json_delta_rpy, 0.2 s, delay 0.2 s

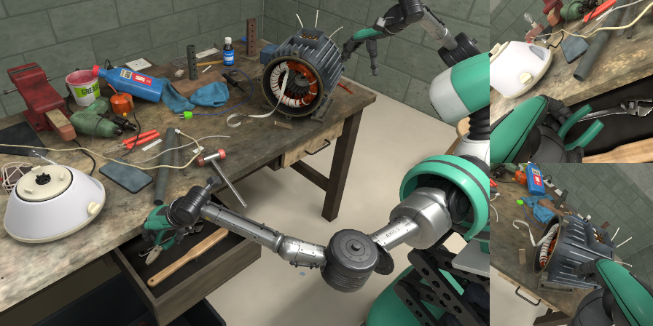R 568 -5 379, 0 0 -100, 100 0 0, 96, tips 15 -12 123, 21 106 124, 4 106 125, -13 107 122, -28 104 102. L 571 690 123, 2 -1 -100, -95 -31 -1, 46, tips 15 -26 123, 21 -88 126, 4 -85 125, -13 -81 122, -28 -85 109. Camera -31 958 906, 58 -50 -65, -65 -76 1

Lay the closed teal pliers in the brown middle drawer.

{"left": {"position": {"x": 2.3, "y": 2.4, "z": -16.9}, "grip": 0.32, "ring": {"ring_x": 0.0, "ring_y": -1.7, "ring_z": 0.0}}}
